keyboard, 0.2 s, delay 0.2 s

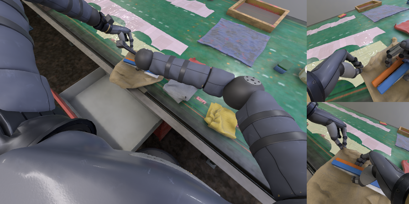R -68 477 471, -35 91 21, 40 -5 91, 39, tips 15 18 124, 24 71 125, 6 73 125, -10 43 56, -22 42 51. L -126 465 581, 28 93 -25, -64 -1 -77, 0, tips 15 -39 125, 25 -48 125, 8 -50 126, -10 -43 56, -22 -42 51. Base. Head 22 62. Camera 1347, 0 88 47, 100 0 0

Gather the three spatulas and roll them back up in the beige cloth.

R> x15 thumb -1 -8 1 index 1 3 1 middle 0 4 1
